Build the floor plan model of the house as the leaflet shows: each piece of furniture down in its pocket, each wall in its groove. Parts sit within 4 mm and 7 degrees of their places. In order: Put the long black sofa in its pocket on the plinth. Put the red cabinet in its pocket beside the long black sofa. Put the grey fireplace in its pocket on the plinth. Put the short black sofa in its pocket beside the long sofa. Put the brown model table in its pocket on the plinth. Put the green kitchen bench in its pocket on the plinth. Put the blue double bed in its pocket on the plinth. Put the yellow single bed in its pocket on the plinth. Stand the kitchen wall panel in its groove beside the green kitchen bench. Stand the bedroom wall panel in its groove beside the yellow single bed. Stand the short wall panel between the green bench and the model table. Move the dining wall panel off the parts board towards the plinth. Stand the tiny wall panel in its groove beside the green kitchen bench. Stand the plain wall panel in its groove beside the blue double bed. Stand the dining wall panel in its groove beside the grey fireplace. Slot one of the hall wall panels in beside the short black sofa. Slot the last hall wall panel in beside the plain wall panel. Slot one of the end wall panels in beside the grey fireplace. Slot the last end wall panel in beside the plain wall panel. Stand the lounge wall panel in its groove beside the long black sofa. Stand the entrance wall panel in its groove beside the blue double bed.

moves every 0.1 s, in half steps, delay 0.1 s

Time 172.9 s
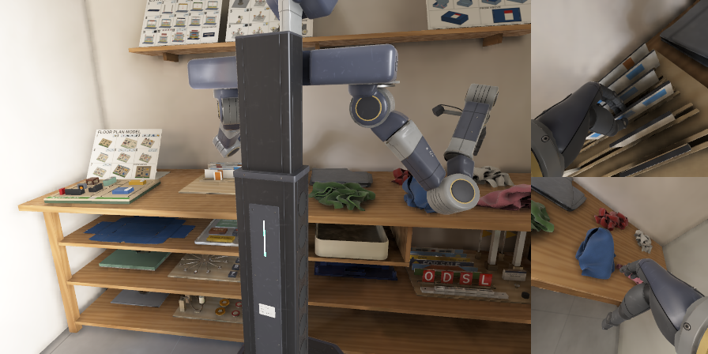C514 R656557513500600500541500591096t515488623i521606624m504606625r487607622l472604602e615563450 L508599676500600500479500402009t515465625i523441626m506441625r490460566l478461560e460548584

Lt500495500i500506500m500505500
Lt499500500i500502499m500505500
Lt500500499i500501499m500503500
Lt501490497i499505498m500502498r500500499l501500499
Lt502482494i499508498m499504497r500500497l501500497
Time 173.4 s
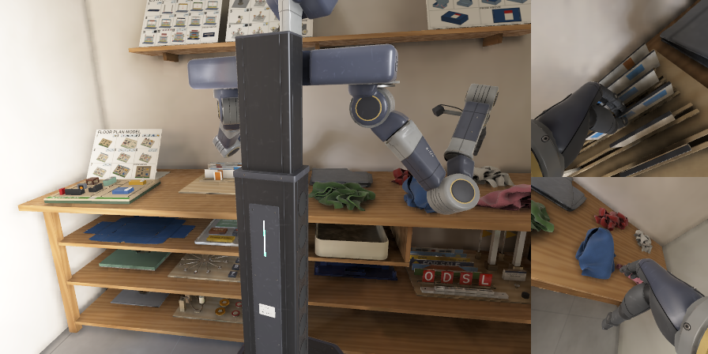C514 R656557513500600500541500591096t515488623i521606624m504606625r487607622l472604602e615563450 L508599676500600500479500402004t515465625i524445626m506446626r490460566l478461560e460548584

Lt502477491i498511496m499507495
Lt502480492m499509496r500500497l501500497
Li497512495r500500497l501500498
Ll500500498
Lr500500497l500500498
L499496498
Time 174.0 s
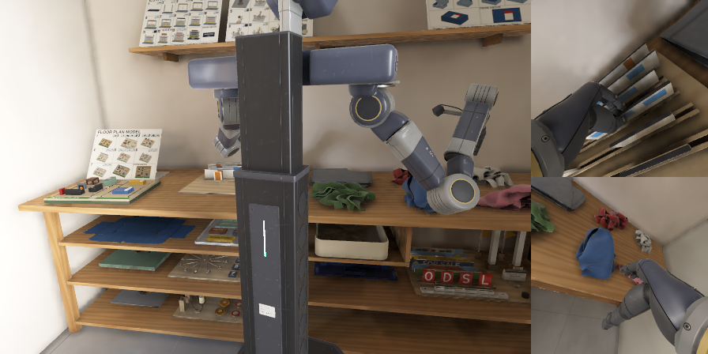C514 R656557514500600500541500591096t515488623i521606624m504606625r487607622l472604602e615563450 L508599676500600500480500402001t516462624i525446626m506446625r490460561l479461555e460548584

L499484498r500499497l500499498
L499466498
L496442497
L494422497t502480492r500499498l500499498e486470512
L478416493502502499500e471474504
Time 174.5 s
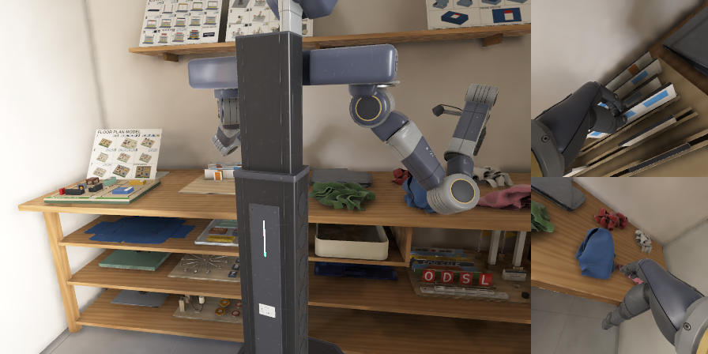C514 R656557514500600500541500591096t515488623i521606624m504606625r487607622l472604602e615563450 L508587676500600501479501402001t515462624i525446626m506446625r490459557l479459552e457544585

L457426487506506499500e455488492
L429452481506506499500m500509495r499499499l500499499e442504476
L408478476505506497500e437516463
L399494476505506497500e439524453
L399496476508508498500e444524450
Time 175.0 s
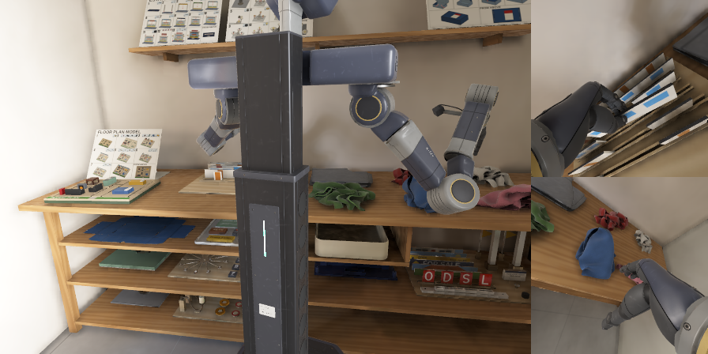C514 R656557513500600500541500591096t515488623i521606624m504606625r487607622l472604602e615563450 L490576672502600506475506403001t515462624i525447626m507446625r490458556l478458551e445544580

L401498475508508498500e450524448
L401500475508506498500e456520446
L401500475508508498500e461516448
L400500474507508496500e465514451
L400500474507506496500
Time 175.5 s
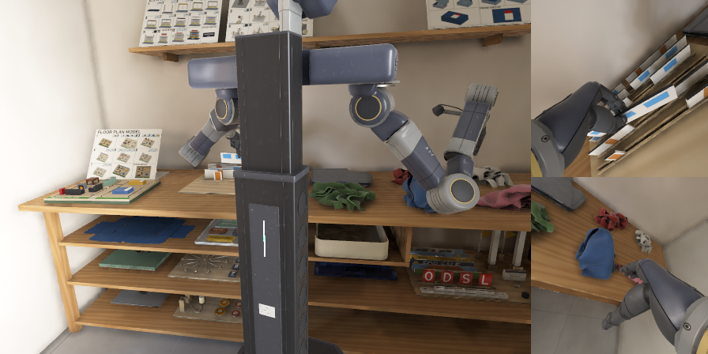C514 R656557514500600500541500591096t515488623i521606624m504606625r487607622l472604602e615563450 L463576666504599514468514406001t515462624i525447626m507446625r490458556l478458551e431551565

L401502475506506499500
L409508478506506499500
L422516480505506497500
L448522487504504498500
L473522492504504498500
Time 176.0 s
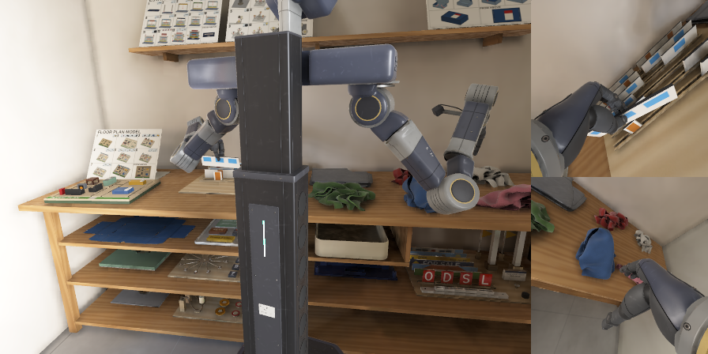C514 R656557514500600500541500591096t515488623i521606624m504606625r487607622l472604602e615563450 L438579660508598519463521409001t515462624i525447626m507446625r490458556l478458551e425554554

L491512496
hold
Lt503480492m498509495r500499500
hold
hold
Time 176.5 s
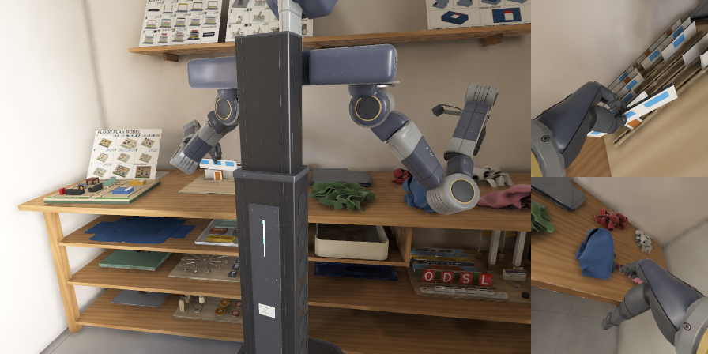C514 R656557514500600500541500591096t515488623i521606624m504606625r487607622l472604602e615563450 L437581660509597520462522410001t515462624i525447626m506446625r490457556l478458551e425556552

B500505501
B501513504
B502521507
B502530510
L494504501 B502538513
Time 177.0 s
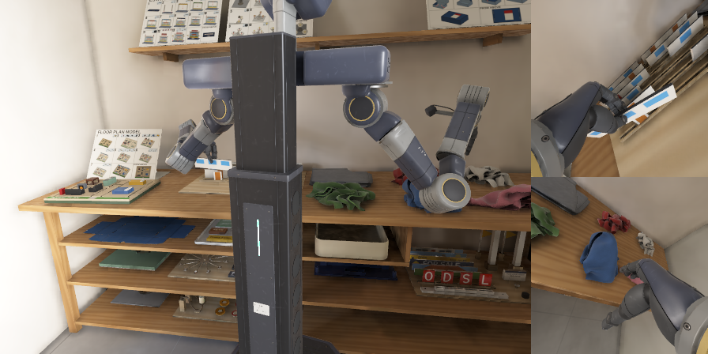C514 R648557520500600500540500592096t515488623i521606624m504606625r487607622l472604602e608563457 L426581662508598521464522409001t515462624i525447626m506446625r490457556l478458551e416555555

B502545515
B503551517
B503556518
B503560520
B503564521
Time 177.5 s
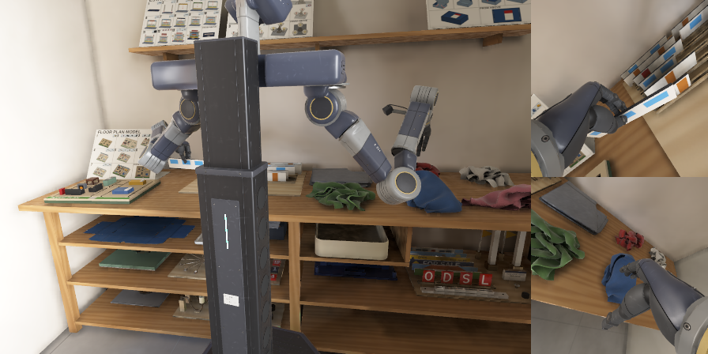C514 R622557540500600500534500594096t515488623i521606624m504606625r487607622l472604602e589563472 L392581668507598521469522407001t515462624i525447626m506446625r490457556l478458551e392556560

B503566522
B503566522
B503566522
B503565521
B503562520
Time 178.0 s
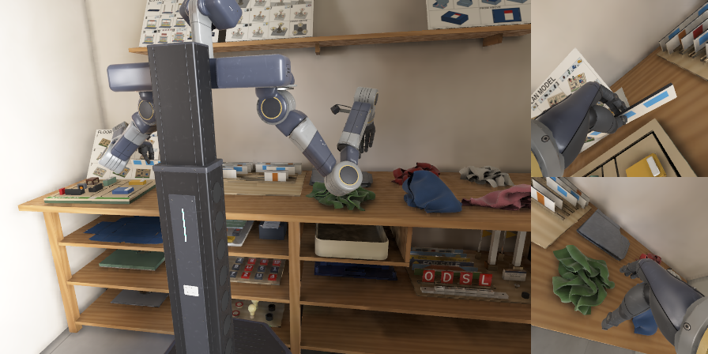C514 R579557567500600500525500597096t515488623i521606624m504606625r487607622l472604602e550563498 L338581674505597522478522405001t515462624i525447626m506446625r490457556l478458551e345556566

B503557519
B503552517
B503547515
B502540513
B502532511
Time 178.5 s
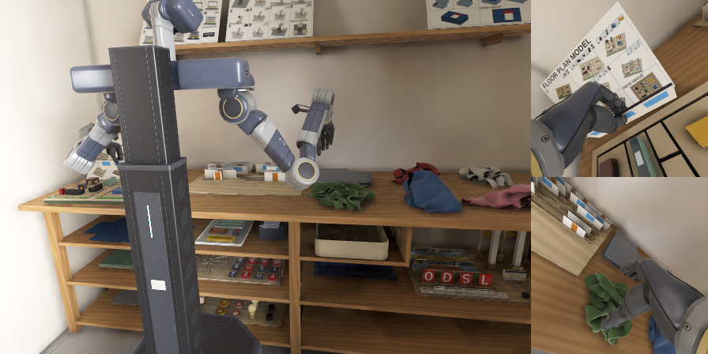C514 R550557583500600500519500598096t515488623i521606624m504606625r487607622l472604602e528563511 L303581675504597522484522404001t515462624i525447626m506446625r490457556l478458551e320556567

Lt504480492i496512495 B501524508
B501516505
B500507503
hold
hold
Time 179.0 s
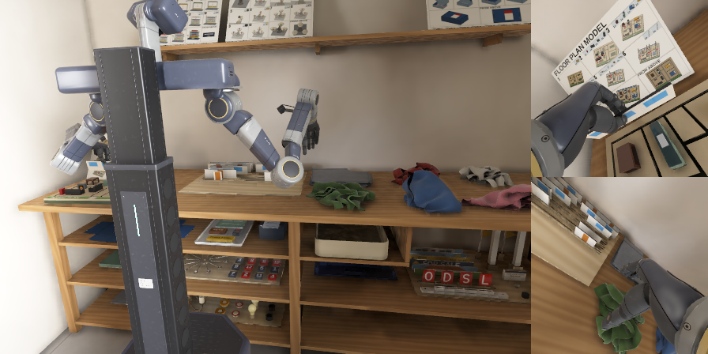C514 R540557588500600500517500599096t515488623i521606624m504606625r487607622l472604602e516563516 L290581674504598522486522403001t516462624i524446626m506446625r490457556l478458551e307556567

hold
hold
hold
hold
hold
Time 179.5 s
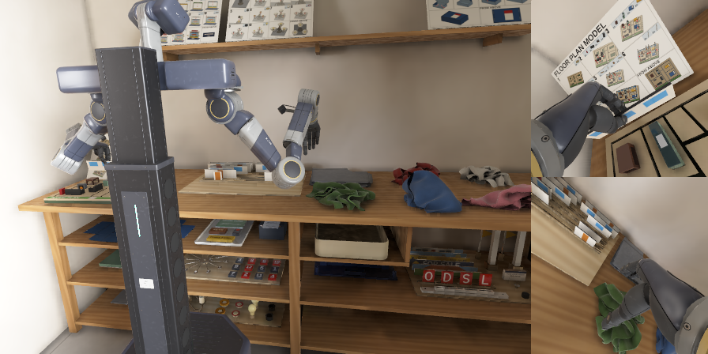C514 R540557588500600500517500599096t515488623i521606624m504606625r487607622l472604602e516563516 L291581674504597522486522403001t516462624i524446626m506446625r490457556l478458551e307556567

hold
L495498498505498497500
L487500498509496495500
L489504497505496497500
L497506499
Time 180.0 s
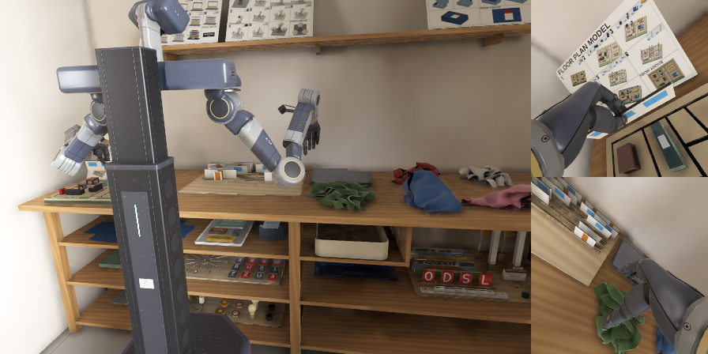C514 R540557588500600500517500599096t515488623i521606624m504606625r487607622l472604602e516563516 L289582674505597526489526404001t516462624i524446626m506446625r490457556l478458551e308557566

L502512499
L502518499
L501530497
L499540498
L499542498
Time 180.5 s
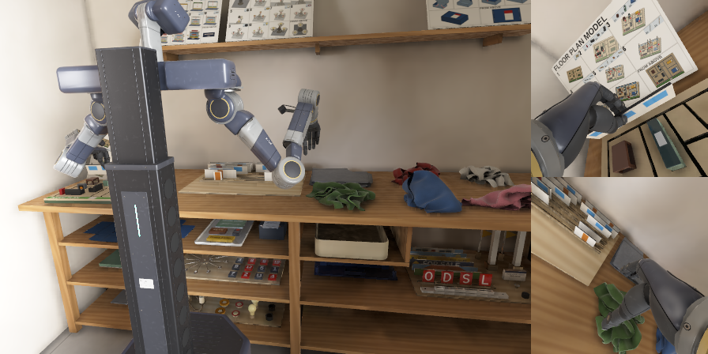C514 R540557588500600500517500599096t515488623i521606624m504606625r487607622l472604602e516563516 L289588674505597526489526404001t516462624i524446626m506446625r490457556l478458551e309559566

L501536497
L502522499
L501512497
L500508496
L500504496
